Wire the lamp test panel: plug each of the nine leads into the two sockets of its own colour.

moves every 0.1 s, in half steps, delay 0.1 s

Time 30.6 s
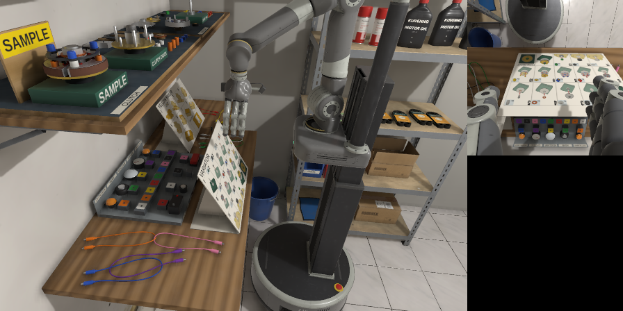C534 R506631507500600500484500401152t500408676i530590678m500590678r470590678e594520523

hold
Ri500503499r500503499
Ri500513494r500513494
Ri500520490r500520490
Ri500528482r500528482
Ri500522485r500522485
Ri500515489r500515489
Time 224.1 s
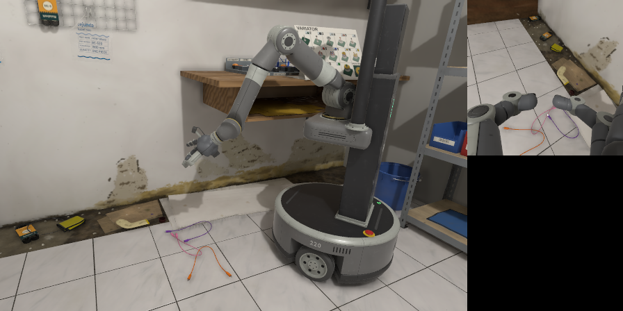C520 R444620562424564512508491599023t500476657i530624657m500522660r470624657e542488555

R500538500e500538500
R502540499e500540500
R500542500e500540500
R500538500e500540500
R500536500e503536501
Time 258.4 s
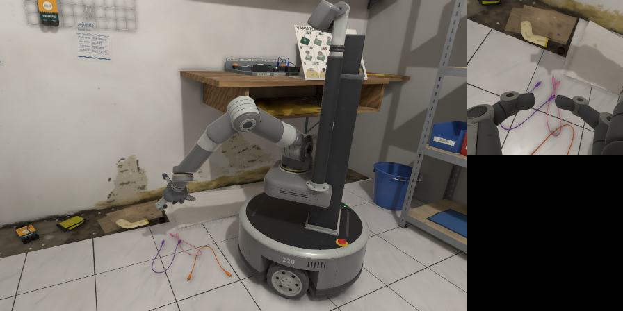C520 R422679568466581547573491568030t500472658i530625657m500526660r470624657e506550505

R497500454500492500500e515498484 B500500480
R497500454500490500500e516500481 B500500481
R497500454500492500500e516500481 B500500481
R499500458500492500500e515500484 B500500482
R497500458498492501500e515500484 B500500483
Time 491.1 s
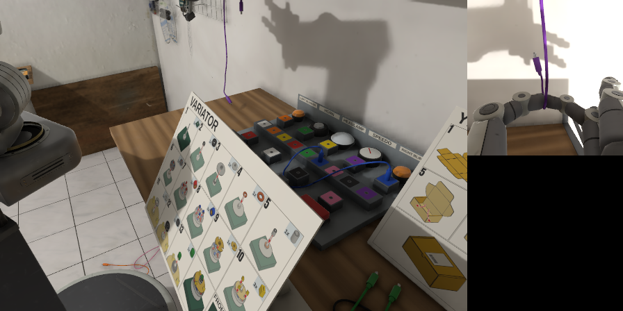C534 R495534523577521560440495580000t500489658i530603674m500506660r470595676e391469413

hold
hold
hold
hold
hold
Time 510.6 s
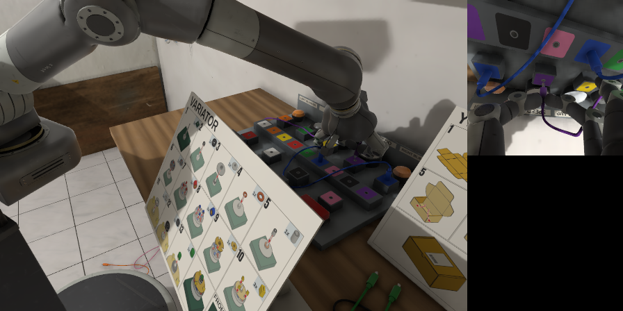C534 R571615420538584539430499571003t500483660i530593677m500509663r470593677e455519373

Ri500501500r500501500
R499502498t500512493m500481488
hold
hold
R498504501
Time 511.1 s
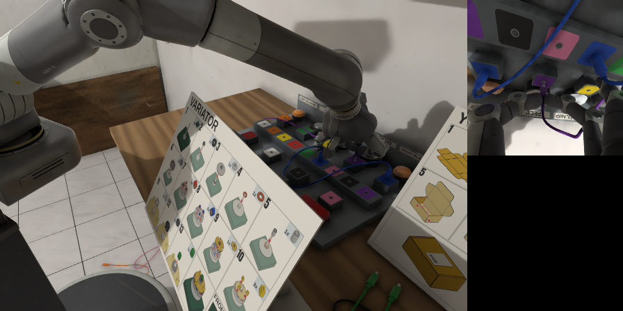C534 R571616419539584539430500571003t500483660i530594677m500509663r470594676e455520373

R500508500
hold
hold
R498500501
hold
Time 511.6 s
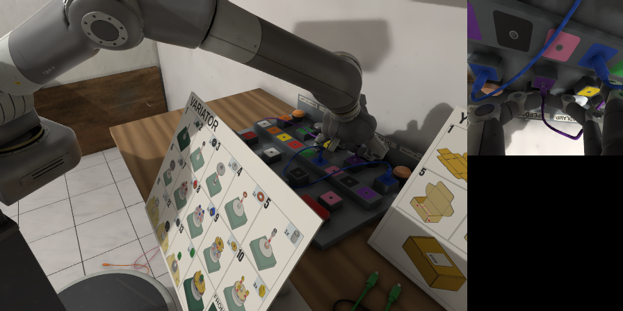C534 R571617419539584539430500571003t500483660i530594677m500509663r470594677e455520373

R498500501500502500500
R497500497501514502500
R494502495501524504500
R492504494501518504500t500514491i500501499m500478485r500501500
R492504494t500516490m500476483
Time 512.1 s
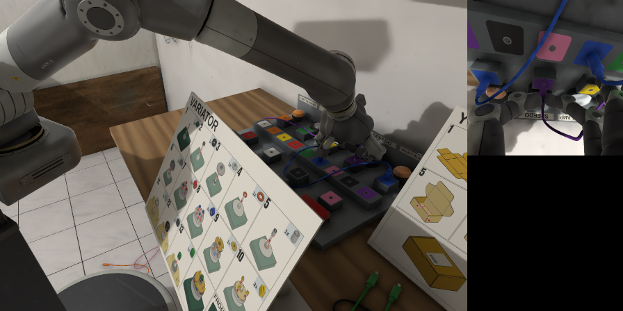C534 R570617419542584534439498579003t500483660i530594677m500509663r470594676e454516375

R491506492t500518489m500473480
R492504494t500519487m500470477
R495504497t500521486m500468475
R500504500t500522485m500467473
hold
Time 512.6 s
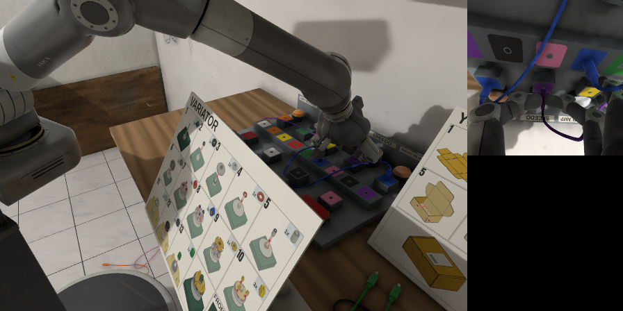C534 R569617418542584534439498579003t500483660i530595676m500509663r470595676e453516375

hold
R501504502499500502500t500524482m500463468
R501504502497500505500t500526481m500461465
R501506502t500527480m500460464
R501510502
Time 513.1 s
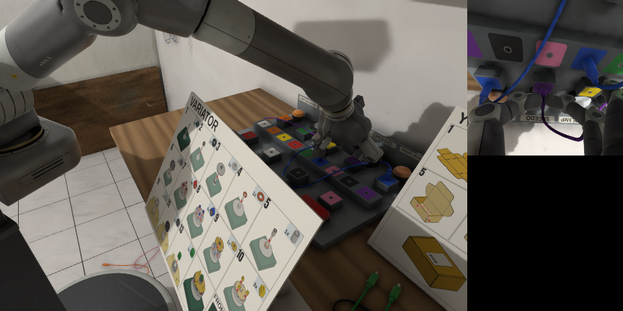C534 R569617418541585533439498579003t500483660i530595676m500509663r470595676e454516376

R500512500
R500514500
R500518500
R500520500
R500520500
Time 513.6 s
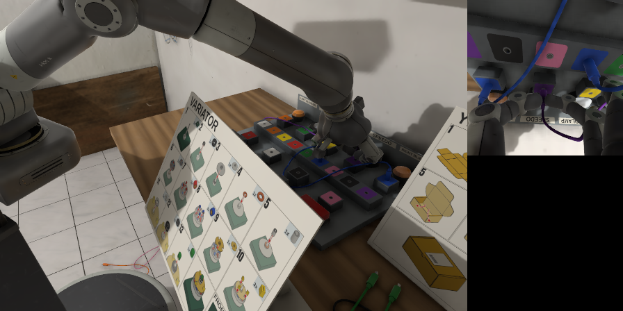C534 R569618418541585533439498579003t500483660i530595676m500509663r470595676e454516376

R501516502
R501518502
hold
hold
R501508502t500524482i500503499m500463468r500502499
R501500502t500514490i500513493m500479483r500514492
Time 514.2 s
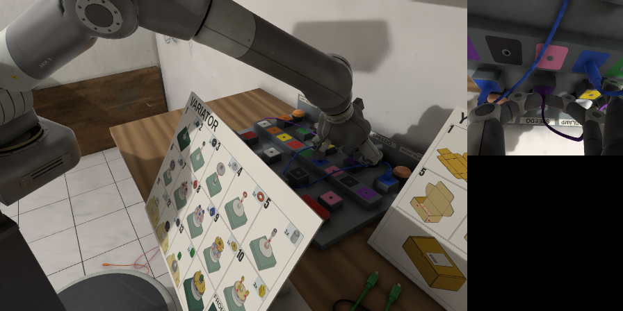C534 R569618418541585533439498579003t500483660i530595676m500509663r470595676e454517376

R501498502t500501497i500524486m500501495r500522487
R500498500t500495499i500521487m500510497
R495492497t500495499i500516489m500511498r500516489
R489484493t500494499i500511491m500511500r500511491
R490478486498500501500t500497499m500504500
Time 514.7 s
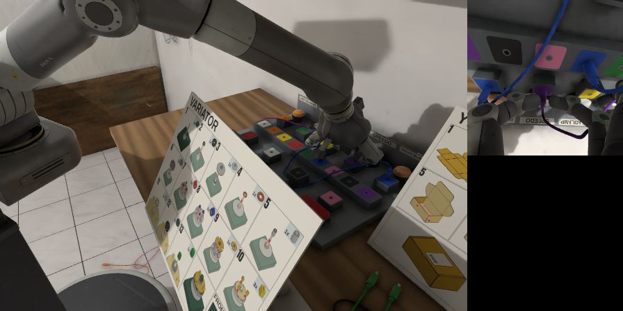C534 R568617417540585533439498579014t500480658i530619661m500518660r470619662e454516376

R491474484494500502500t500499499
R497470482490500501500t500501500i500501499r500504496
R505468482486500502500m500499501
R511468482485500505500
R516466483485500505500
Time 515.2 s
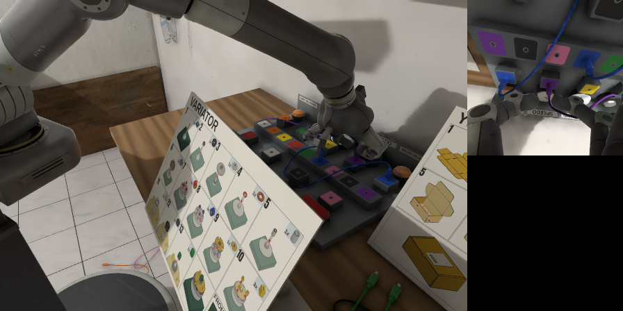C534 R568610412539588526439504579018t500479657i530624657m500520660r470621660e451510378

R516462485484500503500
R514456485486500502500
R510450491490500501500
R505444494494500502500
R501446498496500501500
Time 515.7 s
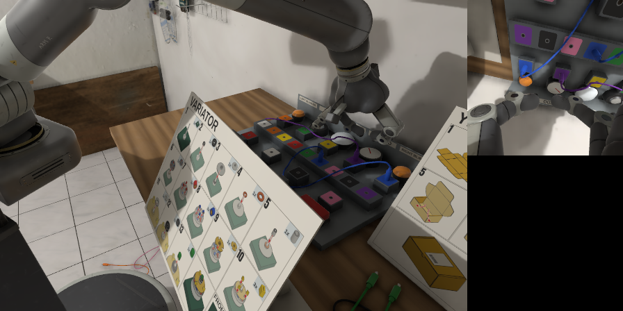C534 R571596408537592515439512578017t500479658i530624657m500519660r470621660e451507386

R501456502
R502474501
hold
hold
hold
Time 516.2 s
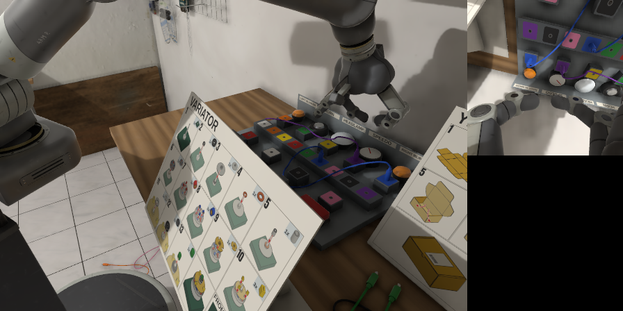C534 R572590408537592515439512578017t500479658i530624657m500519660r470621660e450506387

R477502513507504502500t500497500m500502499
R453506525514508504500
R427500529522512504500m500502500
R409494532531518505500
R405484540535524506500
